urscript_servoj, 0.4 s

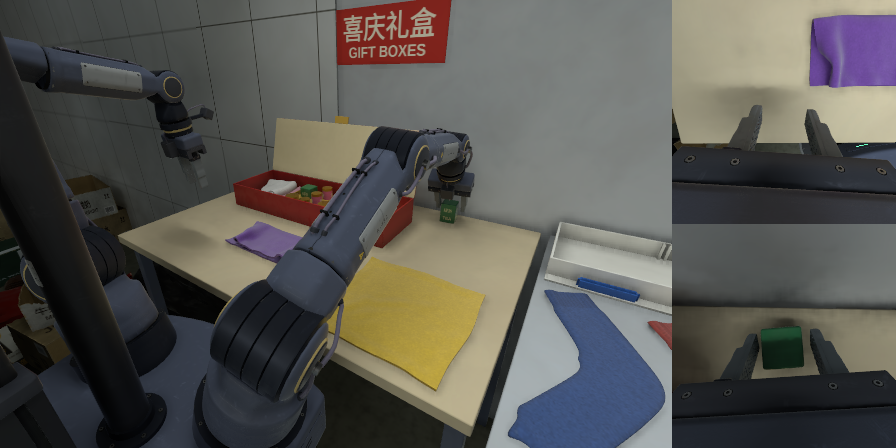R joints 0 61 -18 35 0 52 -6, 777 -306 48, 50 -2 -86, -6 -100 0, 57. L joints -69 1 -67 103 -19 70 -8, 399 268 170, 14 -3 -99, -25 -97 0, 48. Torso joints 363. Base. Camera -175 -413 433, 80 41 -44, 44 -90 -3
servoj([0.0000, 1.0731, -0.3211, 0.6043, -0.0062, 0.9076, -0.1073]) # right
rq_move(122) # right
servoj([-1.2083, 0.0172, -1.1614, 1.7934, -0.3249, 1.2280, -0.1363]) # left
rq_move(144) # left
set_torso([0.363])
set_base([0.000, 0.000, 0.0000])

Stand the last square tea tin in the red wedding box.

servoj([0.0002, 1.0757, -0.3211, 0.5996, -0.0059, 0.9102, -0.1066]) # right
rq_move(141) # right
